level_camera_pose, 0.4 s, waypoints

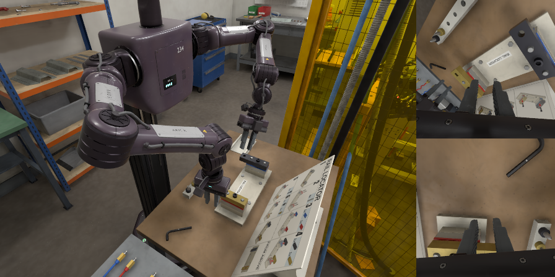R 12 667 505, 0 100 0, -92 0 39, 22. L 150 582 705, -25 88 -40, 92 35 19, 22. Base. Camera 772, 0 61 79, 100 0 0
R503667376500600500408500539022 L538645426475588460592535519022 B500500500

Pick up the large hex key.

R492672372500600501410501456022 L530639423465575444554565554022
